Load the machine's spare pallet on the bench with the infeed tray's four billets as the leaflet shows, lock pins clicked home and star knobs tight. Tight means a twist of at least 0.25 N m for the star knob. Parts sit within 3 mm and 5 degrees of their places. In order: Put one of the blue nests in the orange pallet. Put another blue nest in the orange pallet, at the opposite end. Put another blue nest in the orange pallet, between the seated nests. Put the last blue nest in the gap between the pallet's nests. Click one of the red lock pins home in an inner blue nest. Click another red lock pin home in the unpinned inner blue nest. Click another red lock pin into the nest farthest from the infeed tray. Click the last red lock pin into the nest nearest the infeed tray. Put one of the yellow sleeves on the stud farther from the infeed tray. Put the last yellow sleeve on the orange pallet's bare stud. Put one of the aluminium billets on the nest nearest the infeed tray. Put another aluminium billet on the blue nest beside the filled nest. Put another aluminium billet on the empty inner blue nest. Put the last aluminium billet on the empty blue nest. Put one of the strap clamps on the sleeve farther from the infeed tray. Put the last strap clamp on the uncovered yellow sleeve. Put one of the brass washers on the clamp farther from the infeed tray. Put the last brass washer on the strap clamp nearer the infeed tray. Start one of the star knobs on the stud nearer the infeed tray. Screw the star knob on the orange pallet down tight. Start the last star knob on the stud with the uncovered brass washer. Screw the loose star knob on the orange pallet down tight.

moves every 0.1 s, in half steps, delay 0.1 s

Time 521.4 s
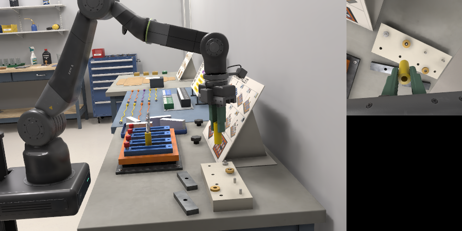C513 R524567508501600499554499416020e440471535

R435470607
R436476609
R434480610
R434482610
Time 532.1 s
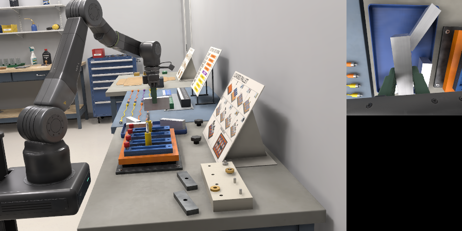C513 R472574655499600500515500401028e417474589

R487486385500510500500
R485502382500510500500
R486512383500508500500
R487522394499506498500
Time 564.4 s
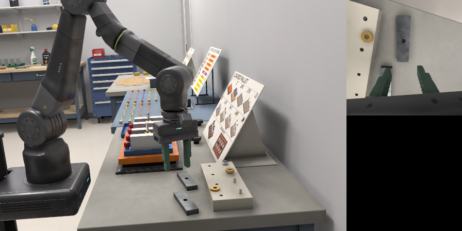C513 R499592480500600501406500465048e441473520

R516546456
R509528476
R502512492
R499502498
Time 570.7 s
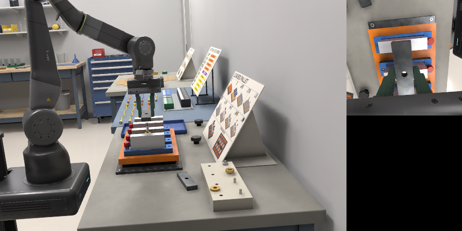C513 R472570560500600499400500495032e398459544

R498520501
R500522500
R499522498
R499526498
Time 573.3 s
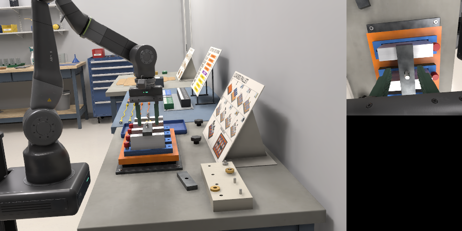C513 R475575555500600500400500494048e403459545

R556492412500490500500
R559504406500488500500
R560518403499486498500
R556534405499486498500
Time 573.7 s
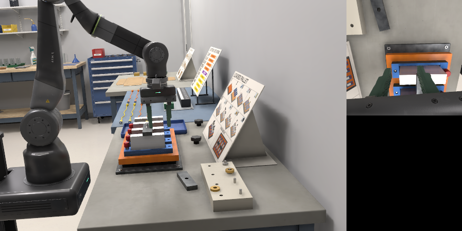C513 R487575536500600500401500485048e414461543

R555548411499488498500
R551562417500490500500
R546570427498490501500
R538572439497492499500
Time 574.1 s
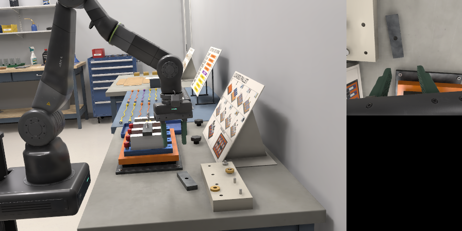C513 R498588518499600501403500477048e432467537

R529566451
R519550466499498498500
R511530480
R505514493
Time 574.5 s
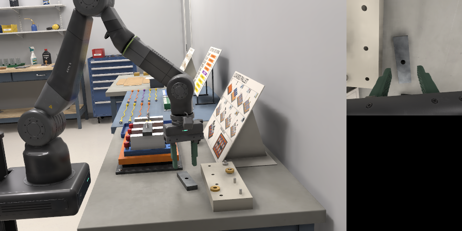C513 R503599509500600500403500475048e443473533

hold
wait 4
R497498502
hold
hold
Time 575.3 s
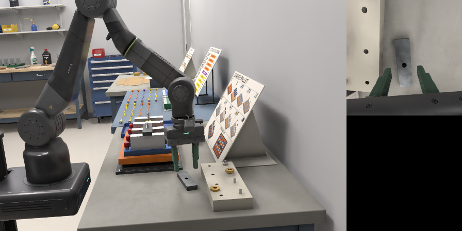C513 R503599509500600500403500475048e444473533

R497498499
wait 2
R498512501
R498528501
R500536500
R500534500
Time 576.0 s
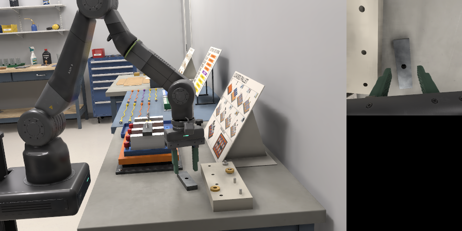C513 R503603509500600500403500475048e447475532

R498528501
R498522501
R498512501
hold
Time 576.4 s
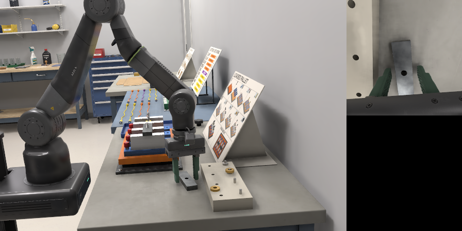C513 R503609509500600500403500475048e451478532

hold
R497498499500500500472
hold
hold
hold
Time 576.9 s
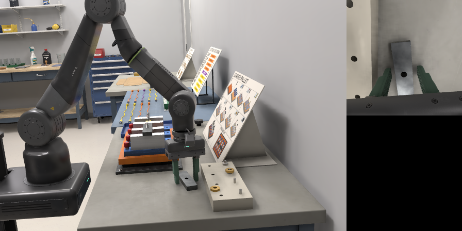C513 R503609509500600500403500475048e451478532

hold
hold
hold
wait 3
R497480506
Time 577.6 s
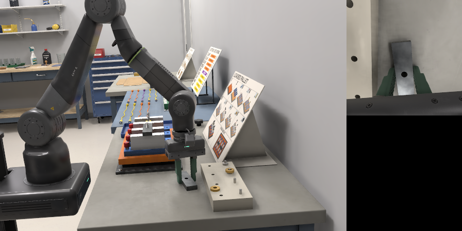C513 R503609509500600500403500475032e451478532

R494458513
R488430528
R483412542
R478402559500502500500
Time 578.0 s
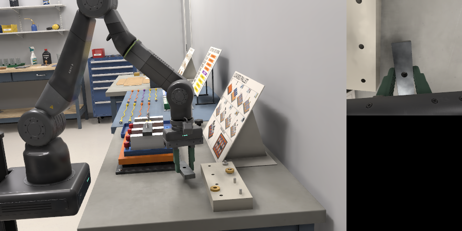C513 R501597515500600500403500475032e440471536

R473402569500504500500
R471408577500506500500
R467414584500506500500
R465424592500506500500
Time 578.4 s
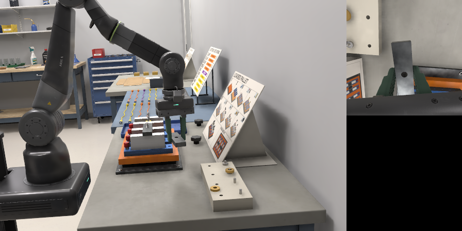C513 R496578531500600499402500479032e422463542

R461432596502506499500
R460442602503508501500
R460450606501508502500
R459460609501508502500
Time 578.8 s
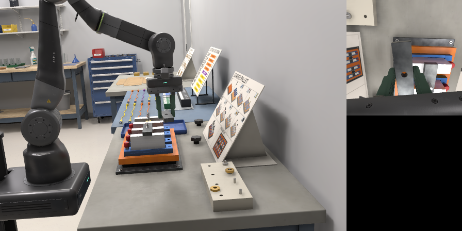C513 R488565552500600500401500484032e408460545

R458468612502508499500
R457478613502508499500
R455486614500508500500
R458498615501508502500
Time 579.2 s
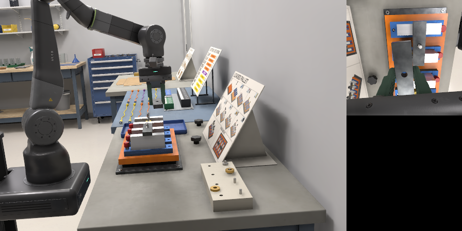C513 R479561576501600499401500490032e402459548

R458508612503508501500
R462524603503506501500
R466534589
R475534565500502500500
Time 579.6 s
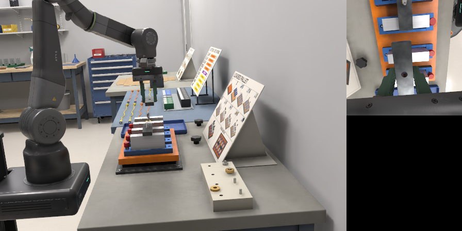C513 R471565598500600500400500494032e404460554

R484528540
R492514518
hold
hold
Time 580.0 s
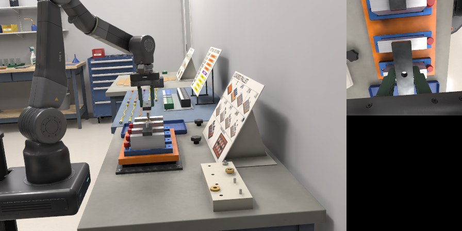C513 R469569603500600499400500494032e406461558

hold
R499498498
R499500498
R499510498
R498520497
R498524497
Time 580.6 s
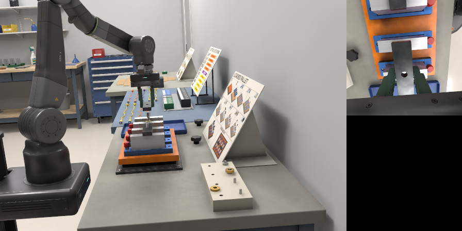C513 R469571603500600500400500494032e407461559

R499522498
R499524498
R499532498
R497530499
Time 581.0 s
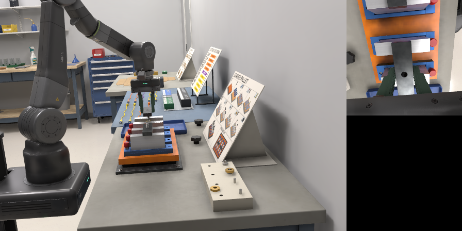C513 R469577603500600500400500494032e409462562

R497524499
R497510499
hold
hold
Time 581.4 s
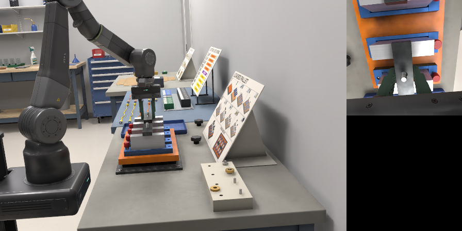C513 R469582603500600499400500495032e411463564

R499500498502500499514
R499500498502500499510
hold
hold
hold
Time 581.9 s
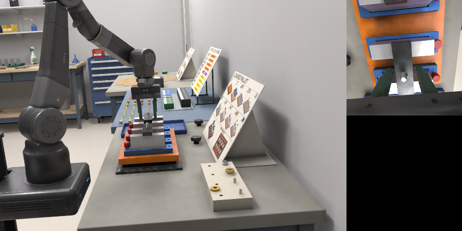C513 R469582603501600500400501495043e411463563

hold
R499490498
R500474496
R506460483
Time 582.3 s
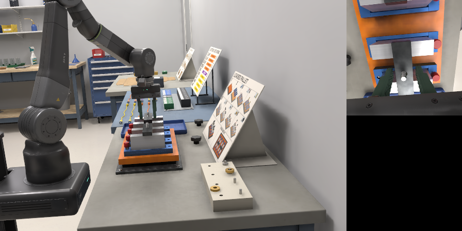C513 R469580603501600500400501494042e410463562

R515454461
R526458434
R538468411
R543480394
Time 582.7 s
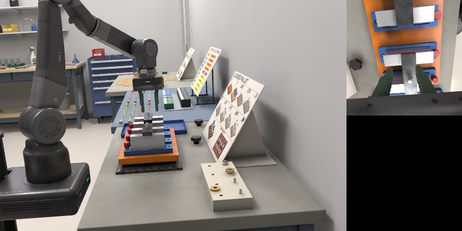C513 R475571590501600501400501494042e407461554

R546490388498500501500
R548498387
R548504387
R547510385
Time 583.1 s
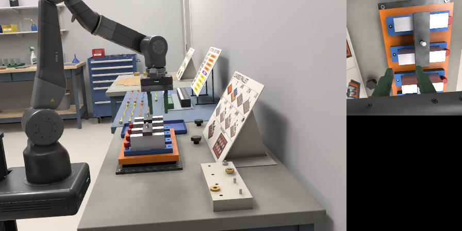C513 R484570567500600501400500495042e409460549

R547514385
R548516387
R549518389
R546522388
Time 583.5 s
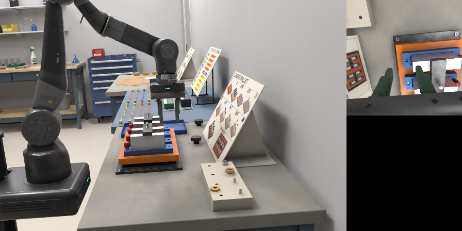C513 R494573543500600501400500495042e418462545

R546522388
R546522388
R546524388
R547526390500500500500
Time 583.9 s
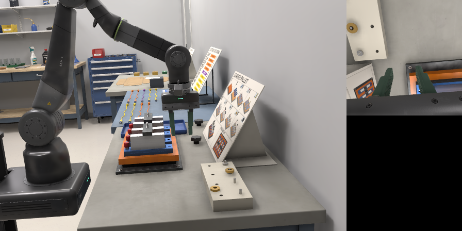C513 R504578519500600501400500495042e431467538

R547528390
R547530390
R545532391
R542534397
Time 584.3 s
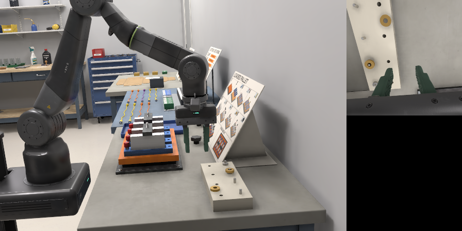C513 R514585495499600501400500495042e445474527

R538536406
R530534425
R521530449
R510520473
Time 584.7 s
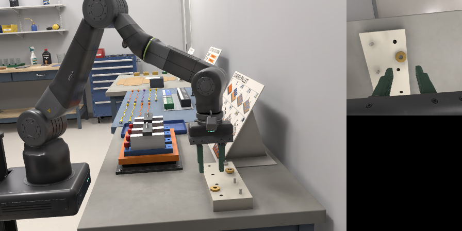C513 R521592478499600501400500494042e454483518

R502508492
hold
R498498501
R498498501
R498506501
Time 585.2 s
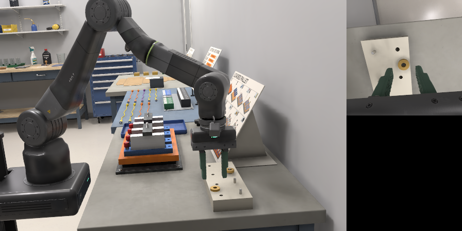C513 R521593477500600501400500494042e455484517

R499520503499500498500
R501530502
R500528500
R498524501
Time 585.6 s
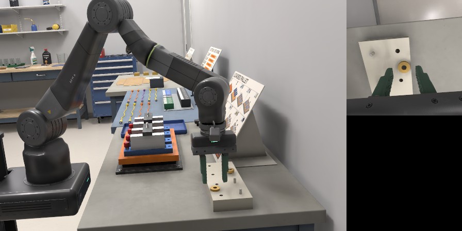C513 R522598477500600500400500494042e457486516

R497518502
R497512502
R498506501
R498500501498500501500
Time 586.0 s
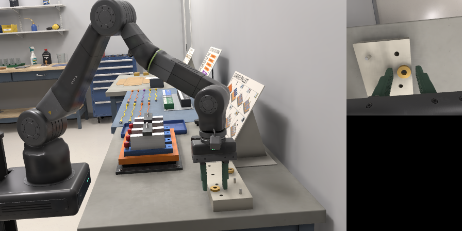C513 R522602477500600500400500494042e459487516

hold
R499498503500500500472
hold
hold
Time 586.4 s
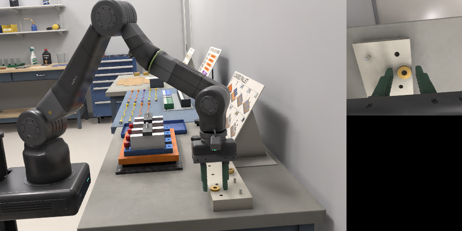C513 R522602477500600500400500494042e459487516

hold
hold
hold
hold
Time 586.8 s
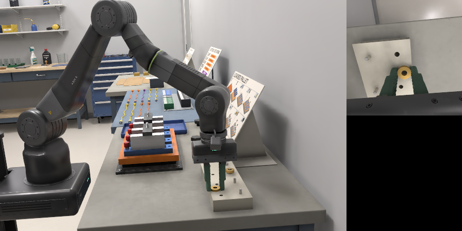C513 R522602477500600500400500494025e459487516

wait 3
R496480505
R493460511
R480444530499496498500
R468438549500492500500
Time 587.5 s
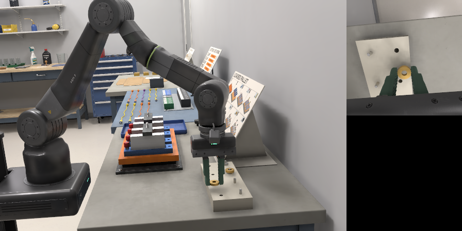C513 R520595480500600500400500493025e454483518

R455432570500482500500
R448432586500472500500
R441434594500464500500
R439440598501460502500
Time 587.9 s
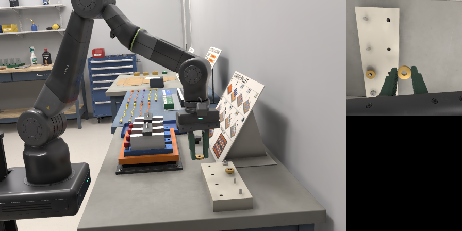C513 R510581497501600499403501475025e439471529

R437444599501458502500
R437446599501458502500
R438450601501456502500
R436454602501456502500
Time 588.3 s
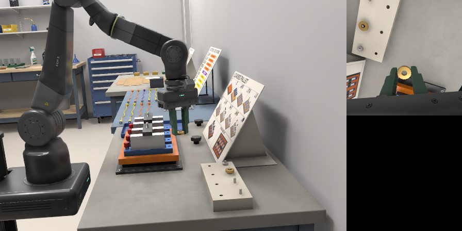C513 R497570518501600500416500446025e421463538

R436460604500456500500
R434468605500456500500
R434480605501454502500
R436494604501454502500
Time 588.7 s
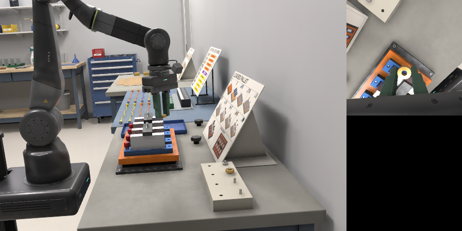C513 R484563540501600499438500422025e403459542

R441512599501464502500
R448528586501474502500
R462532561503486501500
R476528539503494501500
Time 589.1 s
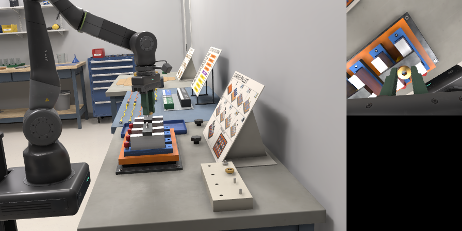C513 R473568558501600499455499411025e397458543

R488516519
R497506506
hold
hold
R500500500
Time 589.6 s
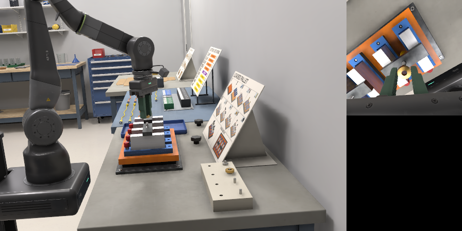C513 R472570561500600500455500411025e397459544

hold
R502502499
hold
hold
hold
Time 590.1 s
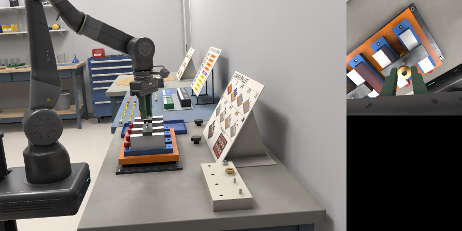C513 R472570560500600500455500411025e398459544

R500512500
R500524500
R500528500
R500526500
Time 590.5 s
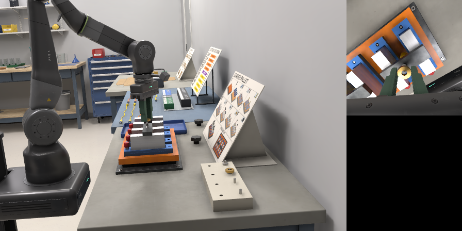C513 R472574561500600500455500411025e401459545

R500524500
R499522498
R499514498
hold
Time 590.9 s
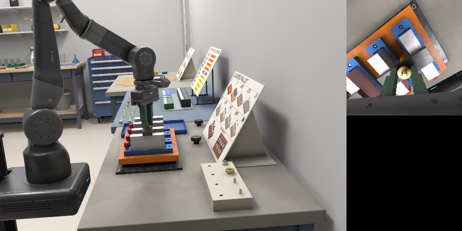C513 R472579560500600500455500411025e404459547

hold
R497500499500500500518
hold
hold
R500500500
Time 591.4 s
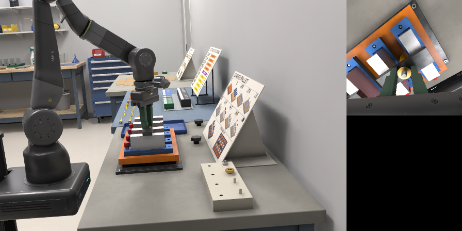C513 R472579560500600500455500411034e404459547

hold
hold
R499496498
R504482495
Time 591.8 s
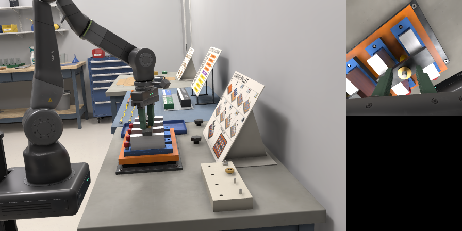C513 R472579560500600500455500411043e404459547

R510468490
R531462473
R554464453
R574478436
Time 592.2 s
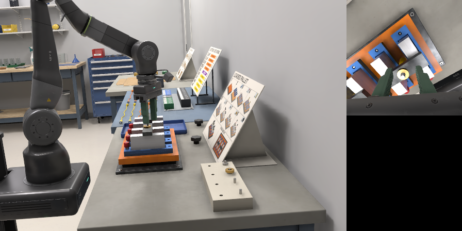C513 R478572555500600500455500411043e404459545

R584492426
R588502421
R590510420
R588516421
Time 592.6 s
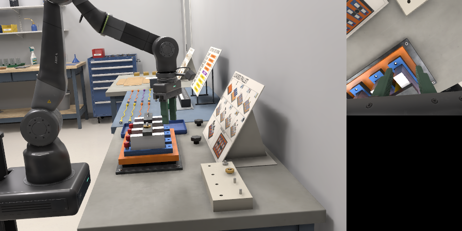C513 R497571538500600500455500411043e419463544

R588522421
R587526422
R588532424
R584538426
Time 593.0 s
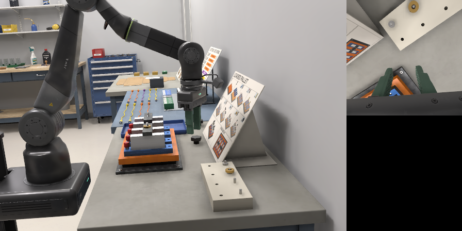C513 R516577522499600500455500411043e439470539

R581544428
R573550435
R563552445
R545544462
